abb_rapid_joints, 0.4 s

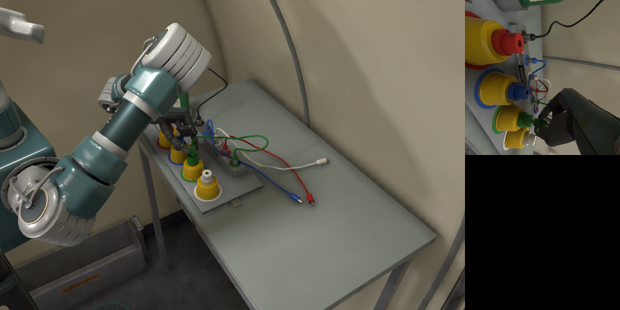R joints 124 -1 -121 117 -96 106 -87, 430 -39 98, -1 -77 -63, 100 -6 6, 2, tips 14 36 124, 15 60 126, 7 45 63, -10 43 56, -21 38 54. Torso joints 628. Base. Camera -13 -707 794, 49 56 -67, 75 -66 0
MoveAbsJ [124.2,-0.9,-120.8,116.7,-96.3,105.7,-86.7], vmax, fine, tool0;
g_MoveTo 1.8;
Set_thumb [14.5,35.7,124.4];
Set_index [15.5,59.8,126.1];
Set_middle [6.5,45.2,63.2];
Set_ring [-10.4,42.8,55.8];
Set_little [-20.9,38.4,53.9];
Set_torso [627.7];
Set_base [0.0,0.0,0.0];

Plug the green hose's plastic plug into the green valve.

MoveAbsJ [124.9,2.9,-118.9,118.0,-96.0,103.8,-84.9], vmax, fine, tool0;
g_MoveTo 6.5;
Set_thumb [14.6,31.9,124.6];
Set_index [15.0,63.8,126.2];
Set_middle [6.5,45.2,63.1];
Set_ring [-10.6,43.1,55.2];
Set_little [-20.5,38.4,54.7];
